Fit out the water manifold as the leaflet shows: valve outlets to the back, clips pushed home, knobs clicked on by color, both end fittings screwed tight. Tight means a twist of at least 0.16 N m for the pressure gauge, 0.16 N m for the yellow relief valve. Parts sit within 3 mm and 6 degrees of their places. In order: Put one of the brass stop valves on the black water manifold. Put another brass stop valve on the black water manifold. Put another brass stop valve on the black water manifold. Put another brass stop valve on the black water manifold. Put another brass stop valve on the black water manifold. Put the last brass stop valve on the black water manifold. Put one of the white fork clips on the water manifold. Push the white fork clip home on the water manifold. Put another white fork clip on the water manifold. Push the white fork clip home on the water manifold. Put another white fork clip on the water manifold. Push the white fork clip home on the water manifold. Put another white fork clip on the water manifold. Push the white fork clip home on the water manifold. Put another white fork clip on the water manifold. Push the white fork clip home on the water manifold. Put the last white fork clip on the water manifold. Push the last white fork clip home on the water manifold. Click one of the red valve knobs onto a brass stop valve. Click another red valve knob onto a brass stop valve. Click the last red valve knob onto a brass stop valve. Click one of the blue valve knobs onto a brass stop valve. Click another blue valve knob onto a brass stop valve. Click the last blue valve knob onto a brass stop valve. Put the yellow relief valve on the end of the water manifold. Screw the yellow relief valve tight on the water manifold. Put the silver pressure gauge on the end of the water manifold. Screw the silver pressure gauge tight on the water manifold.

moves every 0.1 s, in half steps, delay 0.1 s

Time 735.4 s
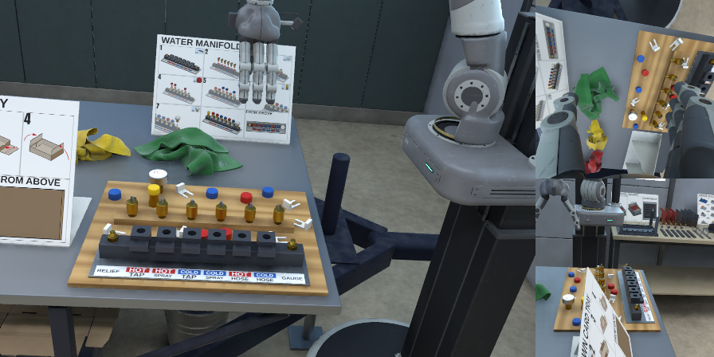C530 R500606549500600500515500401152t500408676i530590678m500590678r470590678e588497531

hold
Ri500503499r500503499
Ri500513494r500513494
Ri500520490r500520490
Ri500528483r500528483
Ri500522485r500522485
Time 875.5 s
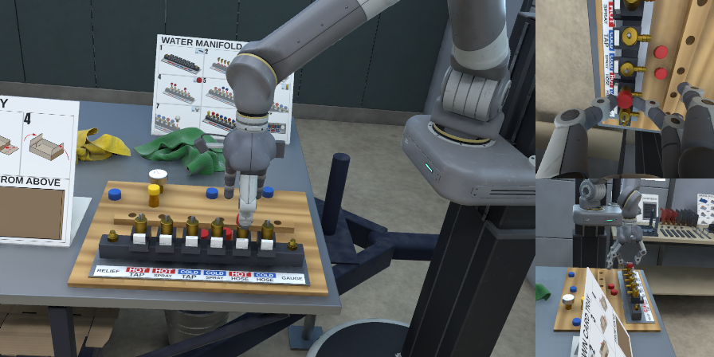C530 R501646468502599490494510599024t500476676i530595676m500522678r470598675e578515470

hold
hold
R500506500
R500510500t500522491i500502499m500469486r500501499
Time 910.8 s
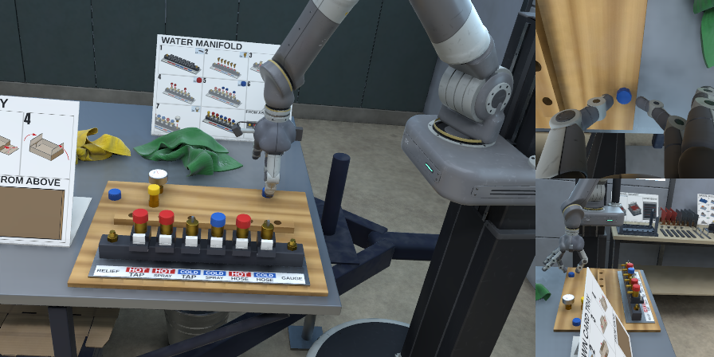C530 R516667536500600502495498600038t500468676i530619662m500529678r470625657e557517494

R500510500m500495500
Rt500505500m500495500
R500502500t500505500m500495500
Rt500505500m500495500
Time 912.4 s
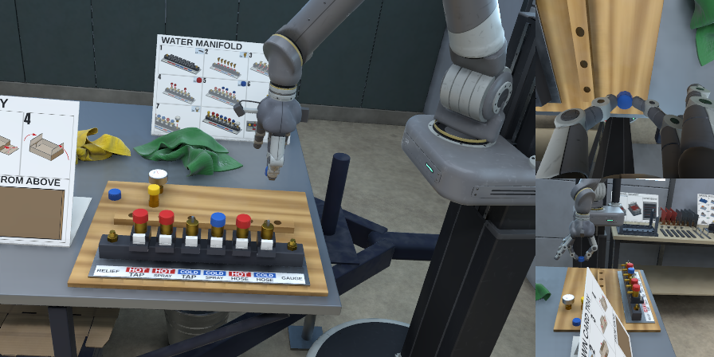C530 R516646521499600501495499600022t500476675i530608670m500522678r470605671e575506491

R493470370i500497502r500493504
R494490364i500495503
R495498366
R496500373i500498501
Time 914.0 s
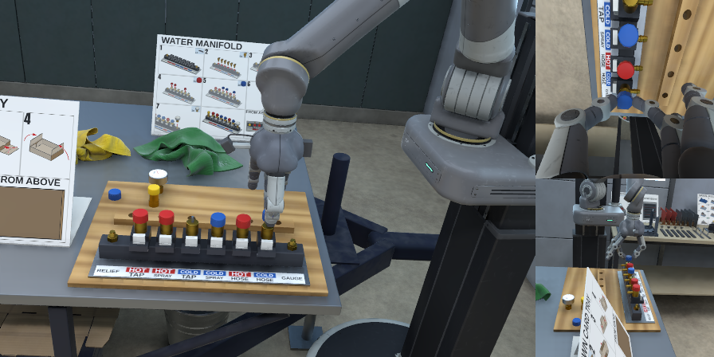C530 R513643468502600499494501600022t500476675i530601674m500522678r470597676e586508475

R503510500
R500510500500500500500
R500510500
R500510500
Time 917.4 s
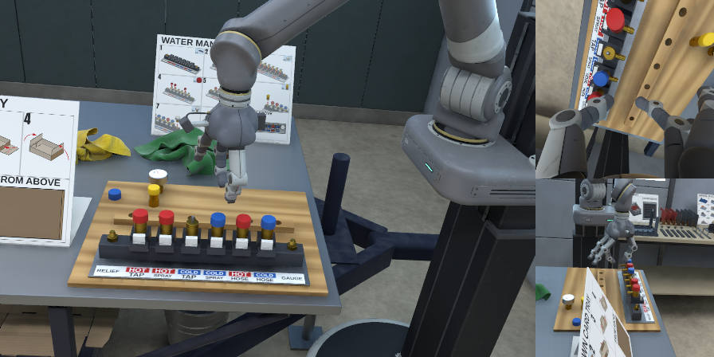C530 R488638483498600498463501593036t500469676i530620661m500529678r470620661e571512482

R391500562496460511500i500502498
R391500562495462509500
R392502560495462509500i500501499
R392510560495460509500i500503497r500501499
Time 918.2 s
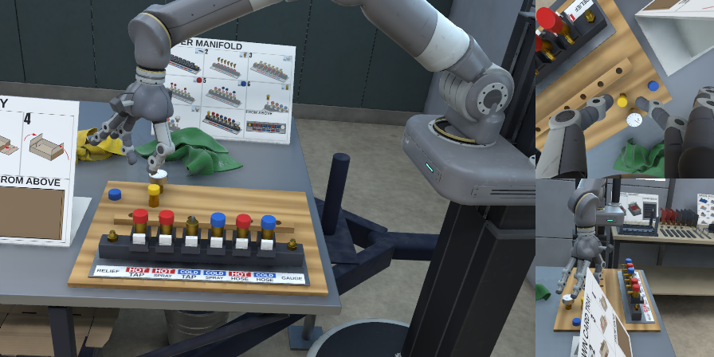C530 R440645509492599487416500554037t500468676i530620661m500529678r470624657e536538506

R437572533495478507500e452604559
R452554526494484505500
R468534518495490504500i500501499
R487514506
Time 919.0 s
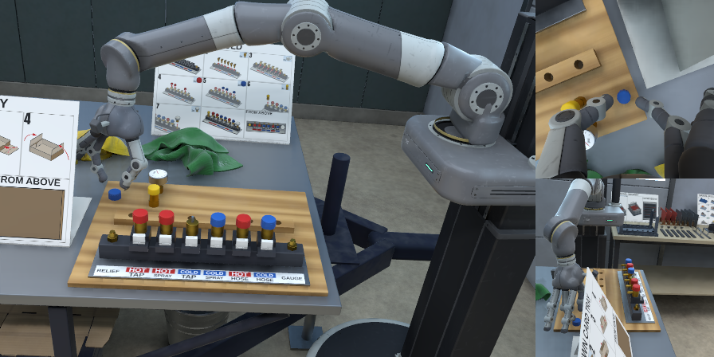C530 R425662518491598481407499537037t500468676i530625657m500529678r470625657e524565520

R501514502
R501524502501500502500
R501532502
R500528500
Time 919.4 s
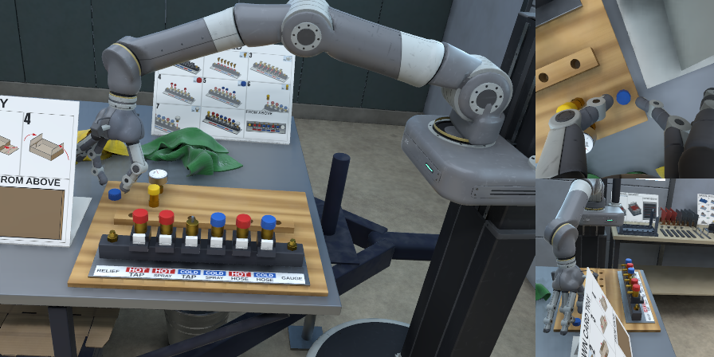C530 R425665519490598482407498537037t500468676i530625657m500529678r470625657e524565520

R500520500t500504500m500497500
R500512500m500496500
Rt500504500m500496500
R500502500t500504500m500496500
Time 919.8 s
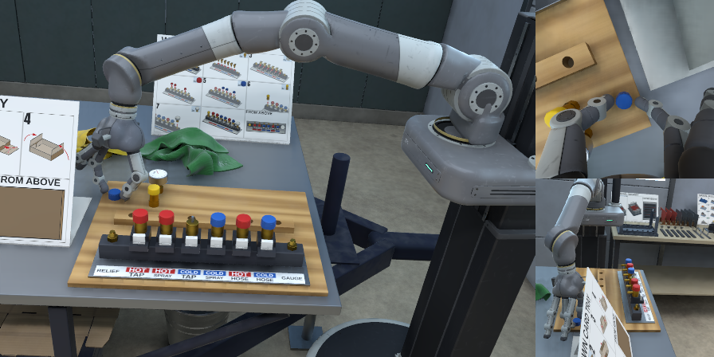C530 R425670519490598482407498537033t500470676i530625657m500527678r470625657e524568520

Rt500505500m500496500
Rm500496500
Rt500505500m500496500
Rt500502499m500498499r500500501
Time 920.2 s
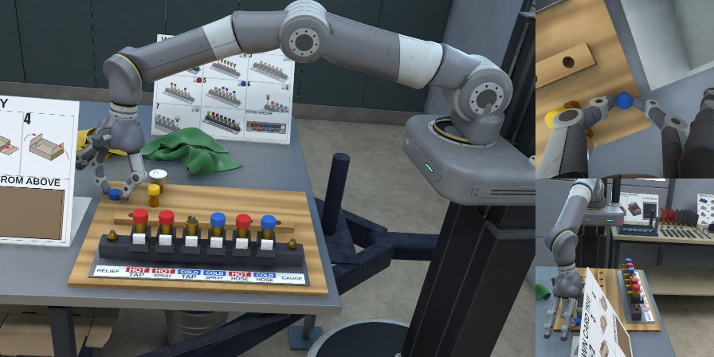C530 R425670518491598482407498537026t500473676i530625657m500522678r470625657e524568520

Rt500507498i500497503m500490497r500497503
R498500501t500512495i500493506m500483493r500493506
R500486500t500514495i500493506m500481493r500493506
R503466498500502500500t500512496i500492506m500484494r500492506
R514434486500508500500t500507498i500492506m500490497r500492506
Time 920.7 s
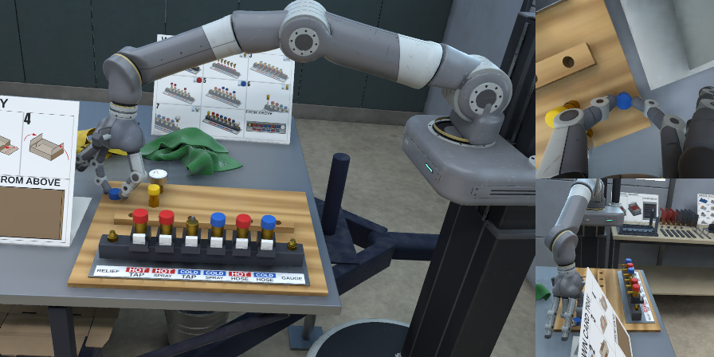C530 R425669519490598482407498537023t500475675i530619662m500521677r470619661e524567520

R528410470500518500500t500506499i500492506m500492498r500492506
R545404454500528500500i500492505m500491497r500492505
R559414443500534500500t500508498i500492505m500489496r500492505
R570430431500542500500t500510497i500493504m500486495r500492505
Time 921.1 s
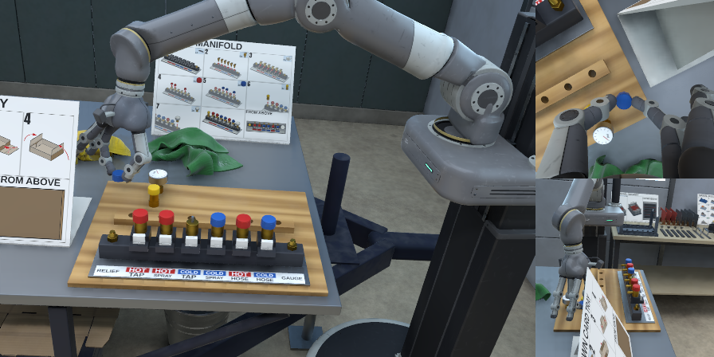C530 R431652513487598483413497549024t500474676i530610669m500521678r470610668e531547514

R579450419500550497500t500511496i500493504m500484494r500492505
R585472411500554497500t500512496i500494503m500482493r500492504
R587490410502554499500t500513495i500495503m500480492
R587498413502552499500i500496502r500496502
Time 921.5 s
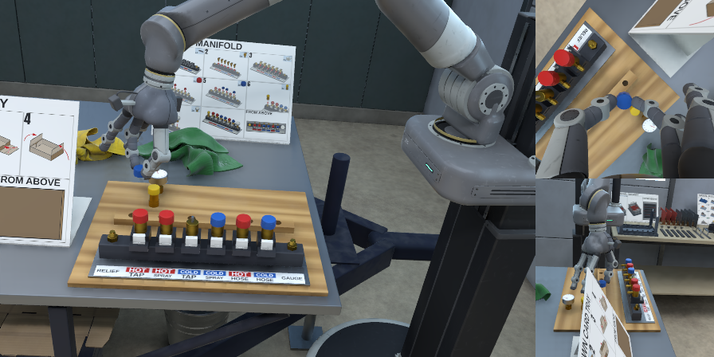C530 R447640496482598488436498577023t500475676i530601673m500521678r470601674e547526498

R585500414500552497500i500496501r500496502
R582502417500550497500i500498500r500497501
R577502420502548499500i500498501
R564506433502542499500e561498429
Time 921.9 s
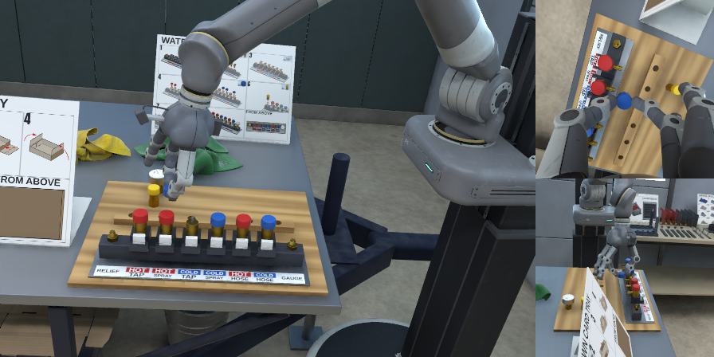C530 R466640477479598495471498596022t500475675i530596675m500521678r470595676e563518482

R542512453500528500500
R521514475502514499500
R508508491502506499500
Rt500511497i500499500m500483494
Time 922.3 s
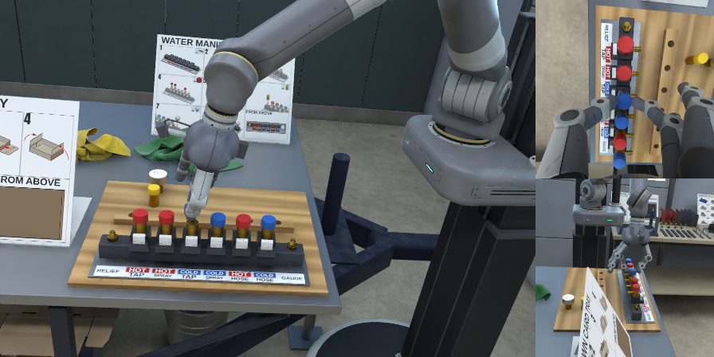C530 R476642466478598501494498600022t500475675i530595676m500521678r470594676e573518471

R500500500t500506498i500498500m500489496r500499501
Rt500505499m500491497
R498502501499498498500
R500504500i500501500
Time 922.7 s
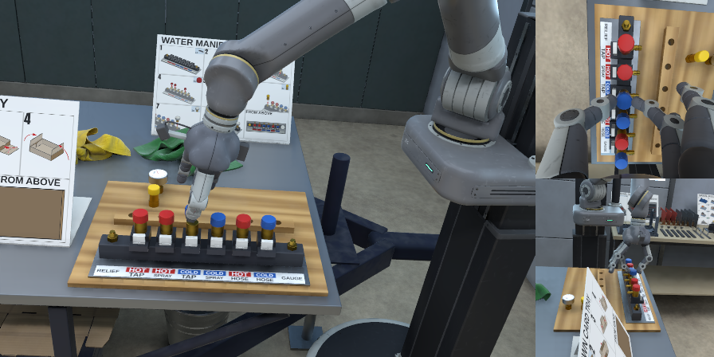C530 R476642466479598501495498600023t500475676i530593677m500521678r470594677e573518470

R500508500499498498500r500500499
R500510500
R500510500
R500512500
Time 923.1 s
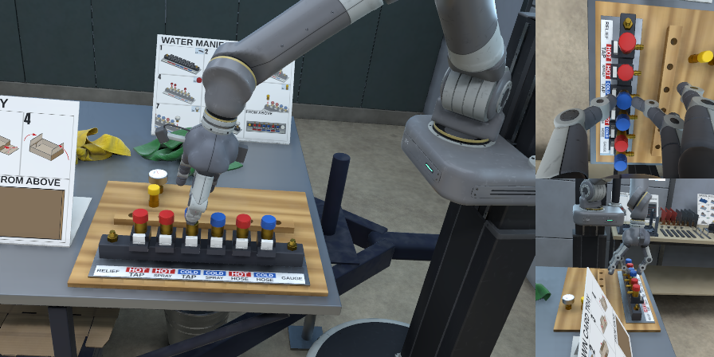C530 R476644466480598500494498600024t500474676i530595676m500521678r470593677e571519470

R501512502
R501510502
R500506500
R500504500
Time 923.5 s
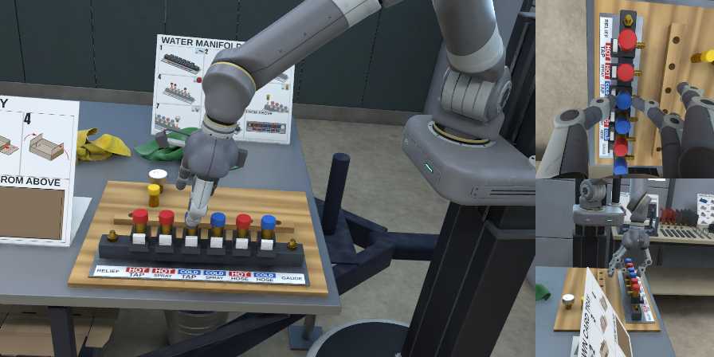C530 R477646466480598500493499600024t500474676i530594676m500521678r470594676e570520470

hold
Rt500508498m500490497r500501500
Rt500509497m500488496
Rt500510497m500485495
R500504500t500517494i500503498m500476490r500503499
R500508500t500526489i500504498m500463481r500504499
R500512500t500530486i500502499m500457476r500502499
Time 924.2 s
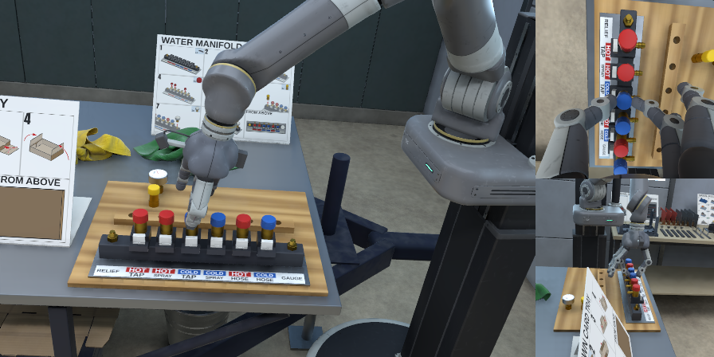C530 R476646466479598500494499600022t500475676i530596676m500521677r470596675e570520470

R500516500r500499501
R501518502i500498501r500497501
R501520502
R501522502i500498501
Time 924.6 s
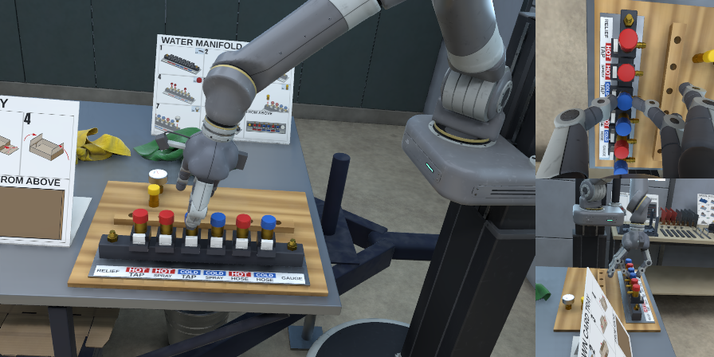C530 R476647466479598500494499600021t500477675i530597675m500521677r470596676e570520470

R501524502
R501520502
R500510503
R500506503500506497500
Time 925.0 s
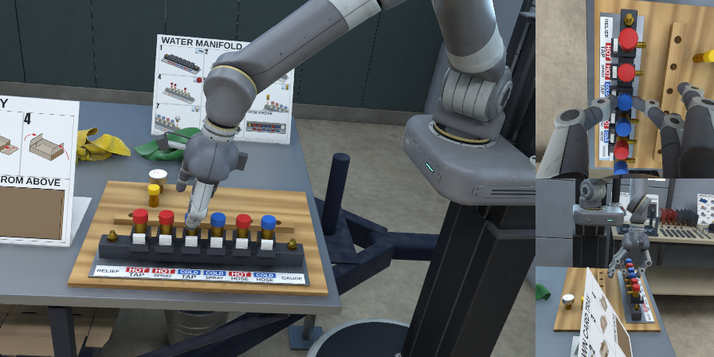C530 R476647466479598500494499600021t500477675i530595676m500521677r470595676e570520470

R500504500500514500500
R500504500500516500500t500516494m500474490
R501502502t500502500m500497500
Rt500499500m500501500
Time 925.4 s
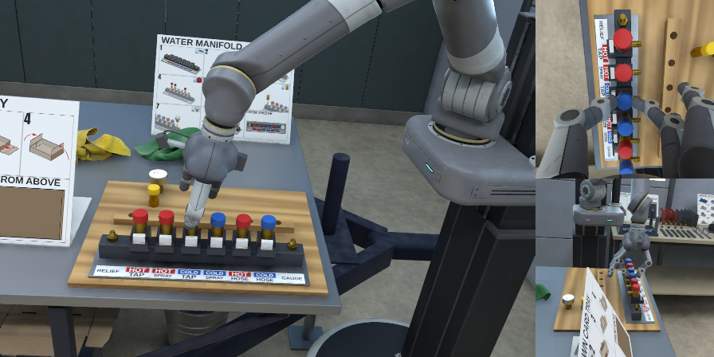C530 R476647466479598501502499600022t500476675i530595676m500521677r470595676e571521468

Rt500498500m500502500
R500502500t500498499m500502499
hold
hold
R501486502t500499500
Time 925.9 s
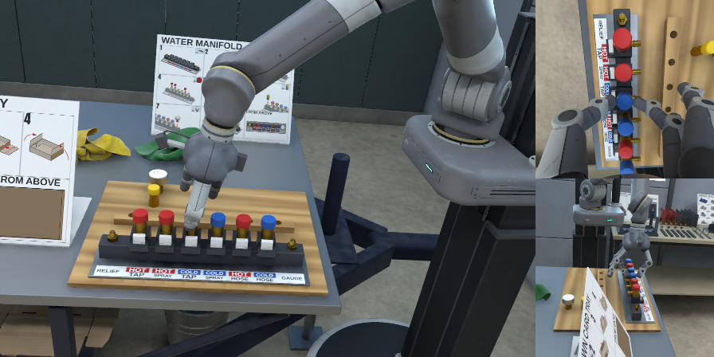C530 R476647466480598501502499600028t500473675i530595676m500524677r470595676e571521468

R500472503t500498500m500502500
R491460515502488499500i500504498m500503500r500504498
R481458531502472496500t500498501i500515492m500503501r500515492
R467472555502450493500t500498501i500520489m500503501r500520488
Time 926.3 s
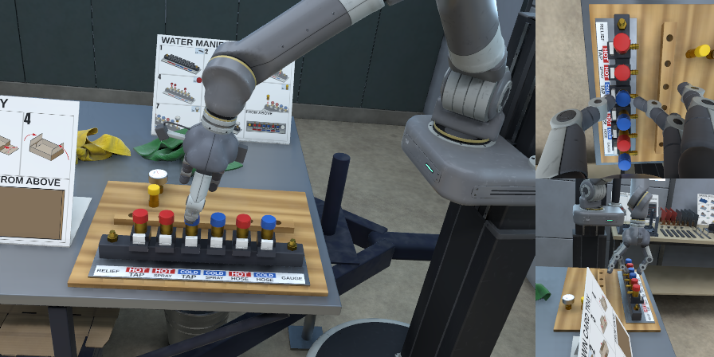C530 R476642467480598501499498600031t500472675i530596676m500526677r470596676e572519470

R456488573503434490500t500498501i500519488r500519488
R450498581505424491500i500514490r500515489
R449500584507420492500i500506495
R449508587507418492500i500508493r500506495
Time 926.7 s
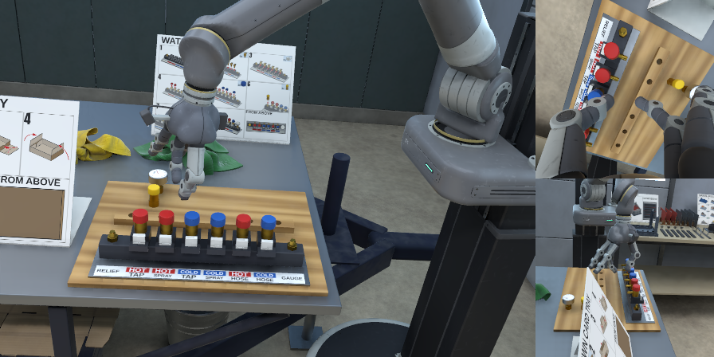C530 R467638482486599497453497588035t500470676i530617664m500528678r470618662e561518485

R447522588508416494500t500499500i500505496r500504497
R447540588510416497500i500505496
R449560584512420498500i500503497
R458568572510430500500
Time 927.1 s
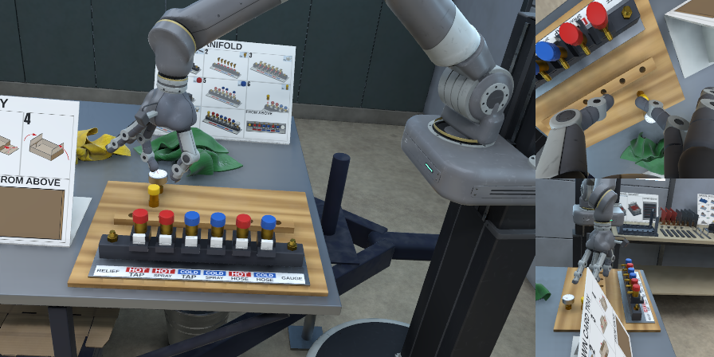C530 R456643501494600497409495542036t500469676i530623659m500528678r470625657e547526499

R470556552506450501500i500502498
R482534529504472502500i500504496
R493512511
R500502500501498502500
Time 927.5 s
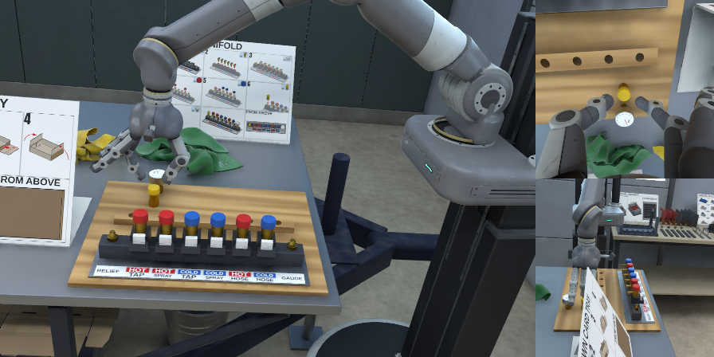C530 R449654513495600500400495504036t500469676i530622660m500528678r470625657e538536507

hold
hold
R500506500
R501514502500502503500
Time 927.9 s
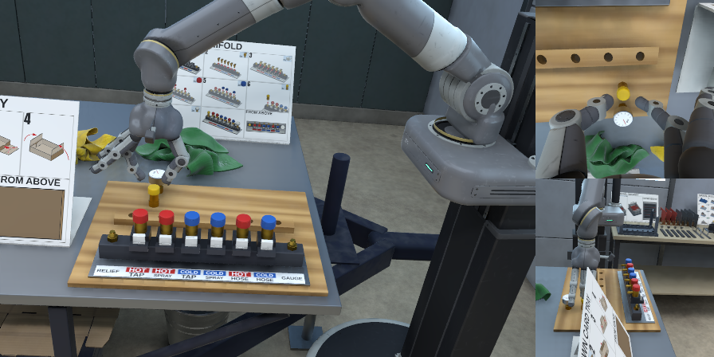C530 R449655513495600500400495503036t500469676i530622659m500528678r470625657e538536507

R501526502
R500532500
R500528500
R500520500t500504500i500503497m500497500
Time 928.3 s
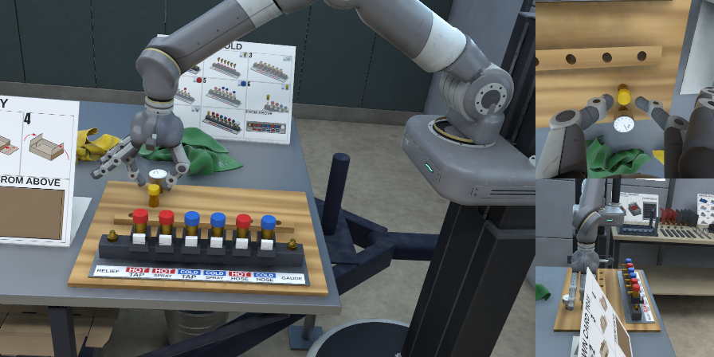C530 R449660513494600500400493503036t500469676i530622659m500528678r470625657e536538507

R502510499t500505500m500496500
R502506499m500496500
R500502500t500505500i500503497m500496500
Rt500504500m500496500
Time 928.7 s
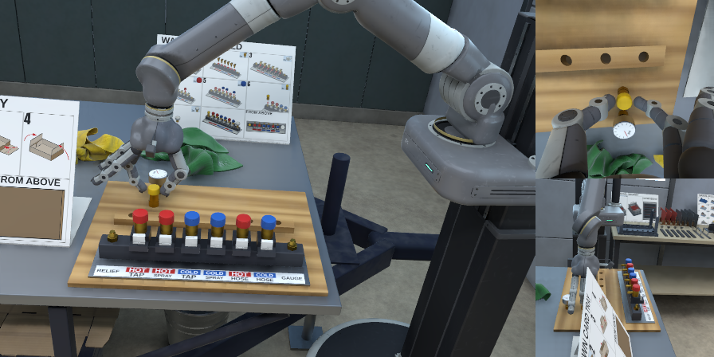C530 R449663513493600500400493503029t500473676i530621660m500525678r470625657e536539507

Rt500504500m500496500
Rt500501500m500499500
Rt500504499i500503498m500494498r500498501
Rt500507498i500499501m500488496r500494505
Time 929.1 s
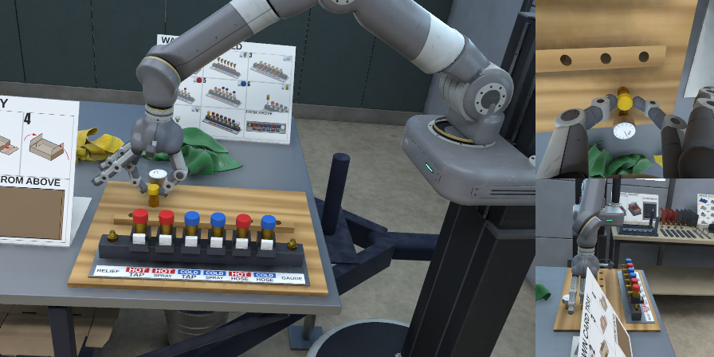C530 R449663513493600500400493503025t500475676i530621661m500523678r470625657e536539507

R500498500t500509497i500494505m500485495r500493506
R500486500i500492506m500487495r500492506
R502466499500496500500t500511496i500491507m500486495r500492506
R513436490500482500500i500493505r500492506
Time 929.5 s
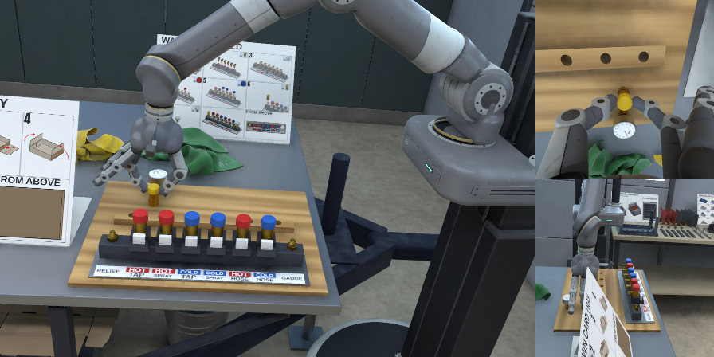C530 R449662513493600500400493503022t500476676i530617664m500521678r470618663e536539507

R522410480500464500500i500492505r500492505
R533394464500440500500t500510497i500495504r500492505
R538396452502418499500i500495503r500492505
R532422444502406499500i500495503r500492505
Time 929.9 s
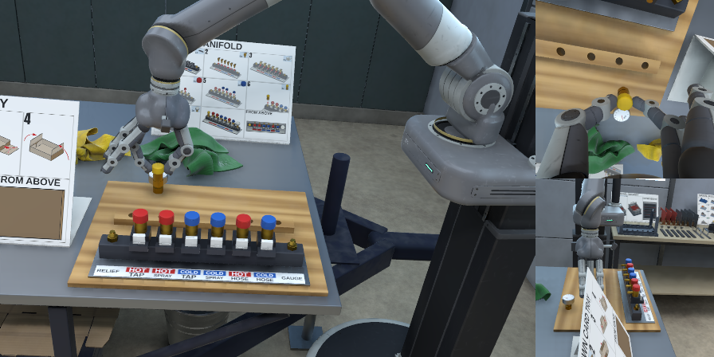C530 R453644509493600498403492476022t500476676i530607670m500521678r470607670e544526509

R523450438500402497500i500497502r500492504e519478505
R511476437500400497500i500497502
R500492436502400499500
R489500438502402499500i500499500r500496501
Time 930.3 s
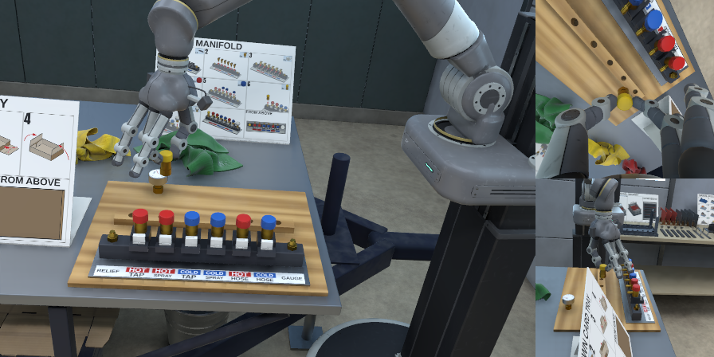C530 R458631495496600495445493417022t500476676i530604673m500521678r470598675e550520511

R478500433502402499500
R464502432500402500500
R455502431500404500500i500497501
R450506437500414500500
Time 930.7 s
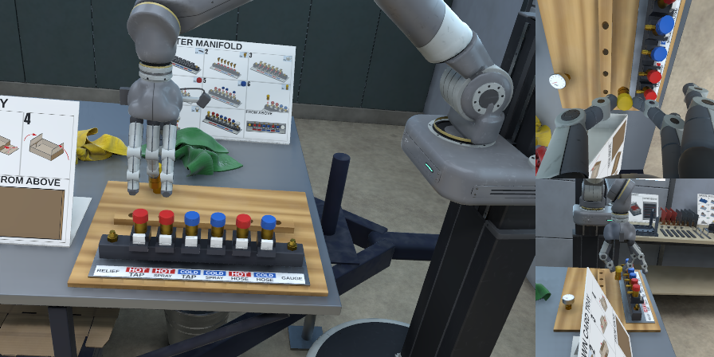C530 R454631481500600494518494402022t500476676i530602673m500521678r470594676e543528510

R448512444500422500500i500496502
R450526450500432500500i500496502
R455548459498446501500
R463560466498458501500
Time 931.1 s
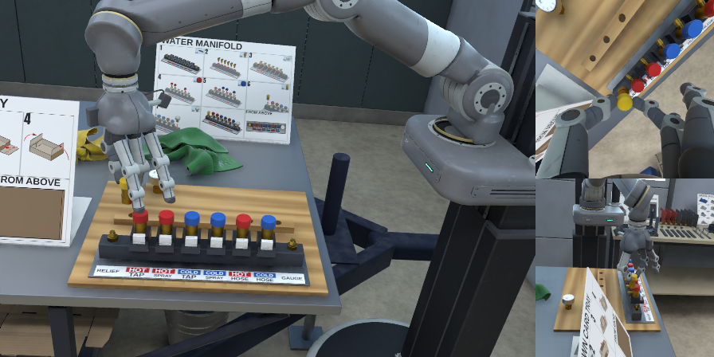C530 R443634469505600496571494430022t500476676i530598675m500521678r470594676e532548503

R478552482500476503500
R491536495500492503500i500498500
R498514501
R500504500
